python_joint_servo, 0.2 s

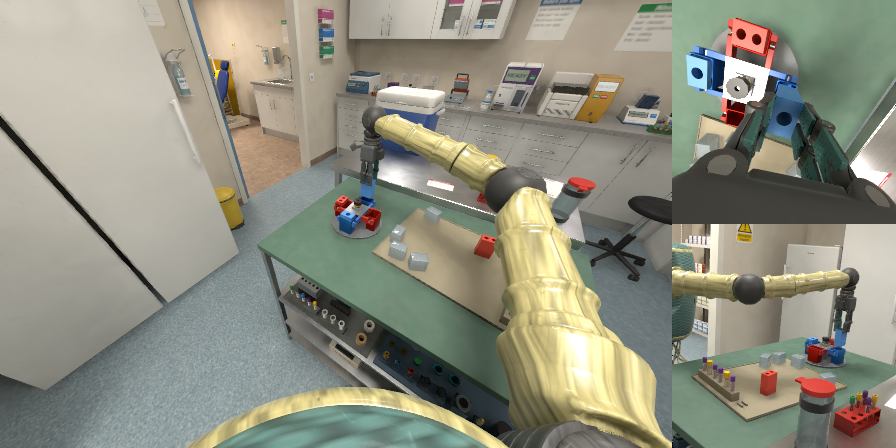R joints 94 39 95 68 90 98 -14, 927 -319 185, -1 -1 -100, 69 -72 0, 32. Torso joints 637. Base. Head -12 40. Camera 134 -18 636, 75 -15 -64, -20 -98 0
arm.servo_j([1.634, 0.680, 1.652, 1.195, 1.567, 1.710, -0.250])
arm.gripper.move(0.032)
torso.move(0.637)
base.move(0.000, 0.000, 0.000)
head.move(-0.201, 0.694)

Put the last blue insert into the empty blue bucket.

arm.gripper.move(0.017)
head.move(-0.199, 0.694)
